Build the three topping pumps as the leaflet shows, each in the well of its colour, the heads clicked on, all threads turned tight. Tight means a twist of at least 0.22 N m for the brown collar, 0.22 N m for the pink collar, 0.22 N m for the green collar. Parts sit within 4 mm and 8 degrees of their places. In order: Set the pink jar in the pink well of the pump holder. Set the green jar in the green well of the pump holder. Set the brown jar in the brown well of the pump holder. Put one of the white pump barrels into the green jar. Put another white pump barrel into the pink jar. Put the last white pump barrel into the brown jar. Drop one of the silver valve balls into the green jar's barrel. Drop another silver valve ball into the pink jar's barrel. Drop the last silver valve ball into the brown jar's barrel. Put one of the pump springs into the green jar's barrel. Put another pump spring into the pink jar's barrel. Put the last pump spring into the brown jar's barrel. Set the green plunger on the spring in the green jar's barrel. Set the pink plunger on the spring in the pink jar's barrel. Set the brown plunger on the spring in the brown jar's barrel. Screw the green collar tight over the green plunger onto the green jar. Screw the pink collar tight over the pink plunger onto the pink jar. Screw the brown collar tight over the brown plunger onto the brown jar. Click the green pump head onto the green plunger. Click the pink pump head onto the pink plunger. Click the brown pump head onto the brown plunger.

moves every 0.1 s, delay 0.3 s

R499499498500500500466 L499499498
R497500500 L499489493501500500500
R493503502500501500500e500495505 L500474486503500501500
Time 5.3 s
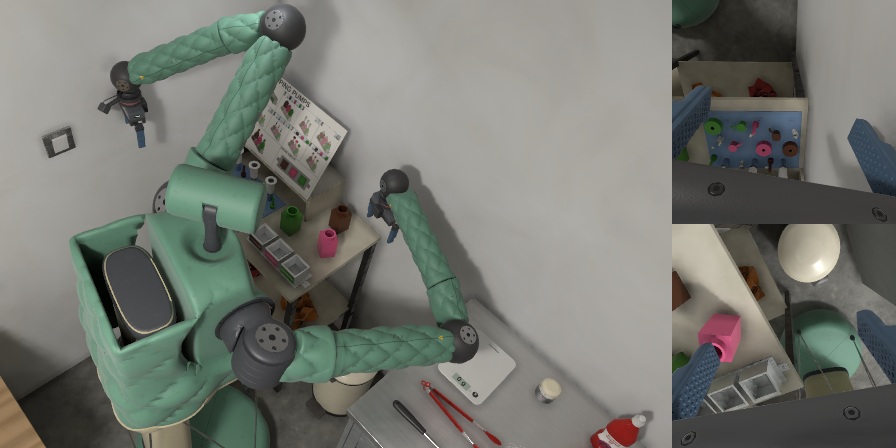C550 R589865549500600500551500414110e629837433 L388829592500600500448500586110e493710579

R486508506500504500500e500488511 L500459479505499502500
R478513511501506500500e497492518 L499450475506499502500
R470520516501507500500e491509526 L498447474506499502500
R465523519500508500500e487518531 L498448476506499502500
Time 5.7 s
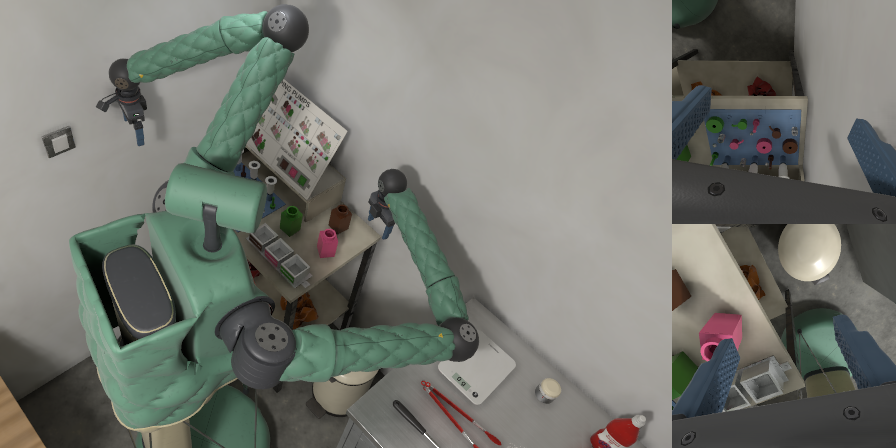C550 R587866551500600500550500414076e629836433 L388823590499600502448497586110e495709575

R461527522500509500500 L499449476506498502500
R461527523500510500500 L500449474507499502500
R463525521501509500500 L502451472507499501500
R465523518501508500500 L505453469507499501500
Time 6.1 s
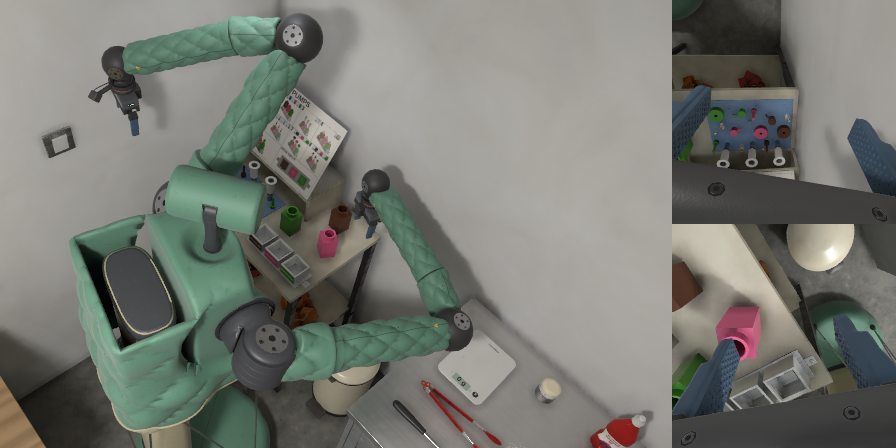C550 R575875557500600500541500409076e626837442 L388801579496599512447488584110e504703559

R470520515500508500500 L506454467507499501500
R475516513500506500500 L508455466508499501500
R482511509501504500500 L509459466508499500500e528515474
R488507505501503500500 L511462466507499500500e530521492
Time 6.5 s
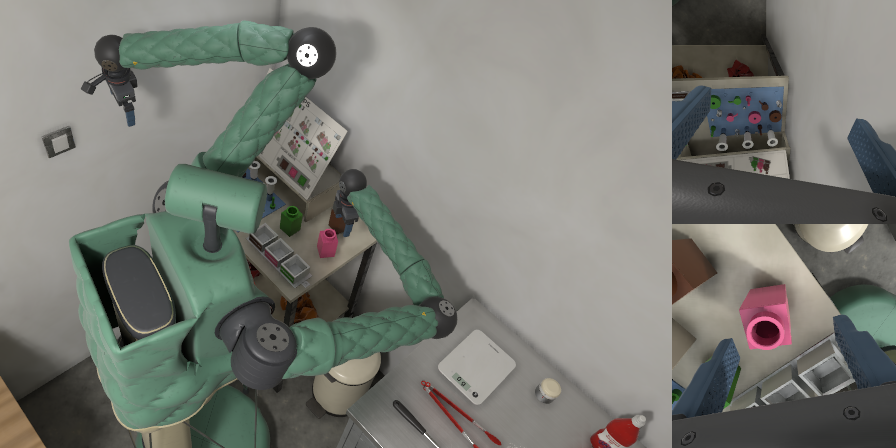C550 R558887567500600499527500404076e618845457 L390779566493597523446477581110e514701536

R494503503 L512464466507500500500e529524504
L513466464508500500500e526524510
L515469461509500499500e524522503
L516472460509500499500e521519502
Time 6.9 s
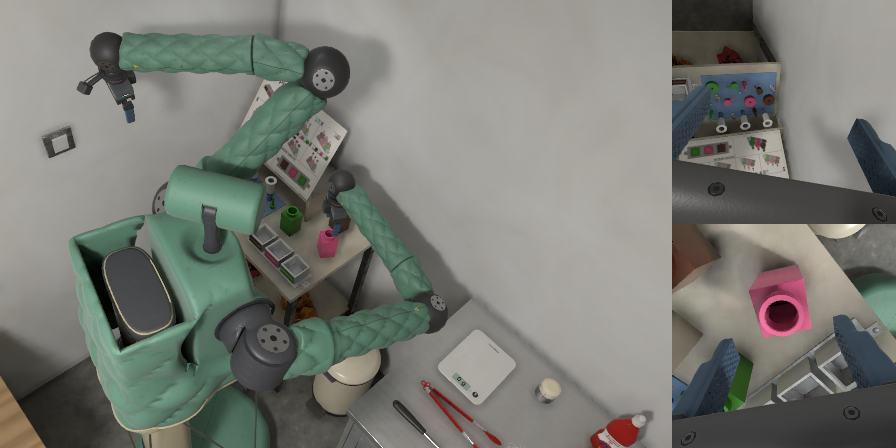C550 R553891570500600500523500403076e615848461 L394765554492594533445468577110e520704528

L517475458509500499500e520518498
L517478458509500499500e520516491
L517482462508501499500e516515497
L515486468507501499500e514513501
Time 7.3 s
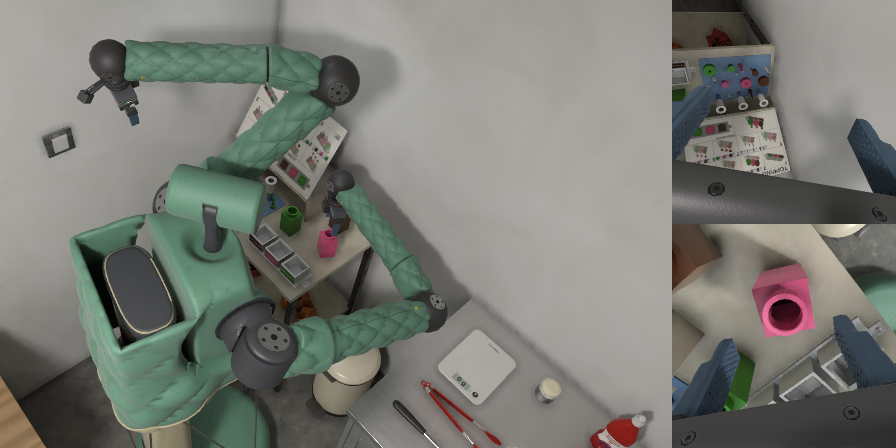C550 R553891570500600500523500403076e615848461 L402752537492588546445457572110e528710527

L509492481505501499500e512512501
R499499500 L504496491
hold
hold
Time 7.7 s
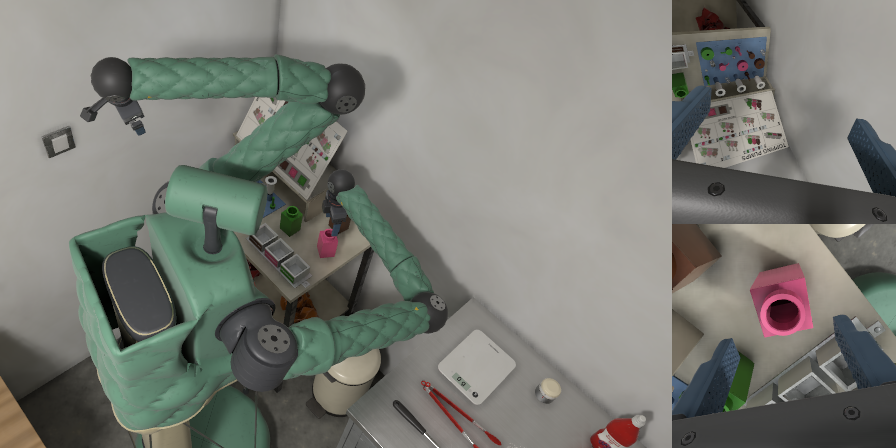C550 R553891570500600500523500403076e615848462 L409746524493583556445450567110e530711524

hold
hold
L499499498
R499497497 L498498497
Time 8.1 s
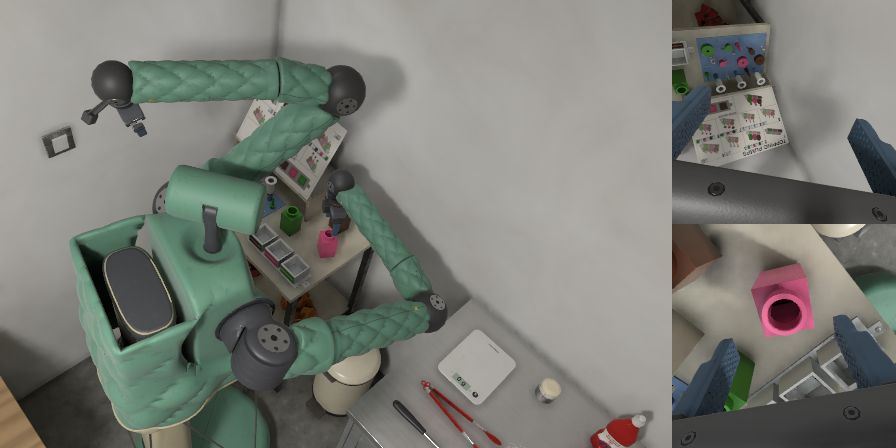C550 R553891570500600500523500403076e615848462 L409746524494583556445450567110e530712523

hold
hold
hold
hold
hold
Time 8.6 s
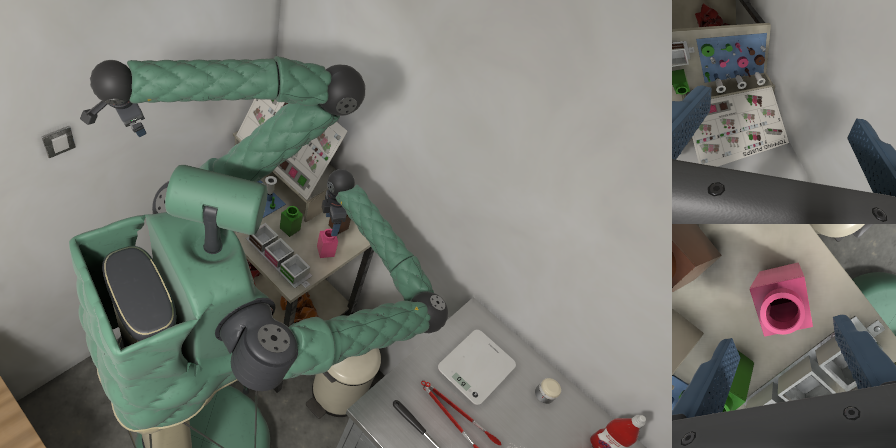C550 R553891570500600500523500403076e615848461 L409746524494583556445450568110e530711523

R501498497 B500501501
R503498495 B500502502
R504499494500501500500 B500504502
R505499493 B499505503
R506499491 B499507504
R507498489500501500500 B499508505
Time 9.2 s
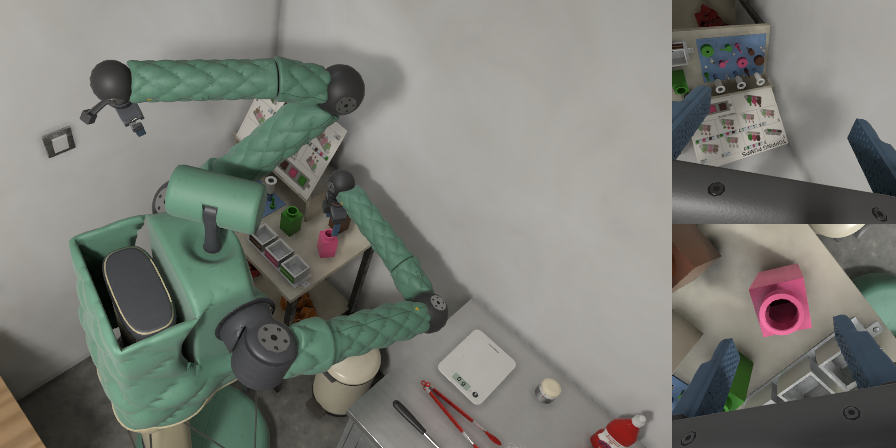C550 R553891569500600500523500403076e615848461 L408746524493583556445450567110e530711524

R509498488 B500509506
R511499487500501500500 L499499499 B499510507
R512499485500502500500 B499511507
R513499483 B499512507
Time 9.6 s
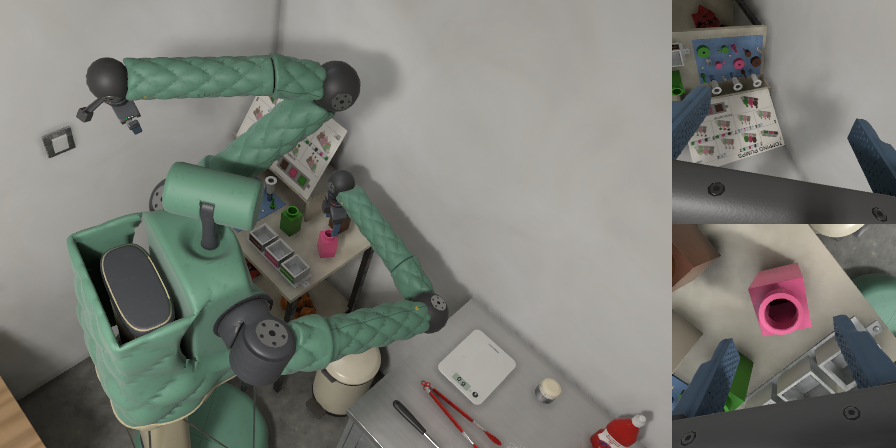C550 R553891569500600500523500403076e615848461 L405746526493583556444450567110e526711528

R513498482500502500500 B499513508
R515499480e507504478 B499514510
R515499480500502500500 B499515510
R516499480 B499515510
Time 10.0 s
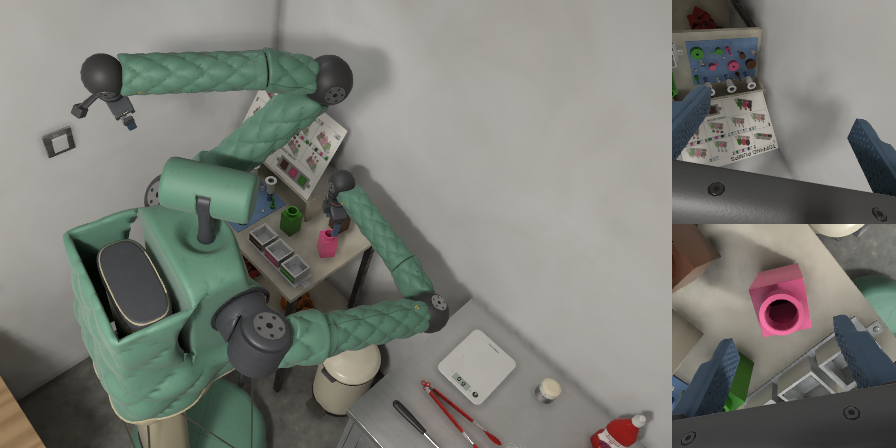C550 R553891569500600500522500403076e616848461 L401746529491583556443450565110e522711533

R517499479500502499500 B498516510
R518499477500502499500 B498517511
R518499477499503500500 B499517511
R517498477 B499517511
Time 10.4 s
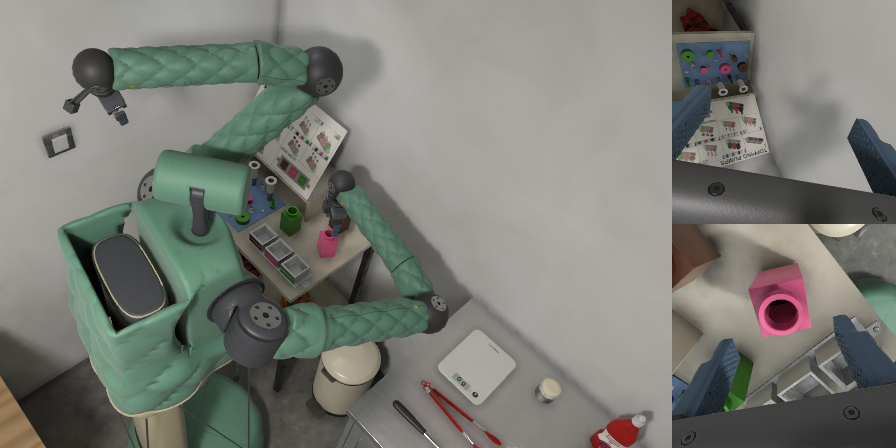C550 R553891569500600500523501403076e616848461 L394746532490583555441450564110e515711540

R519499477500502500500 B498518512
R519499477500502500500 B498518512
R519499477500503500500 B498518512
R518498477 B499517511
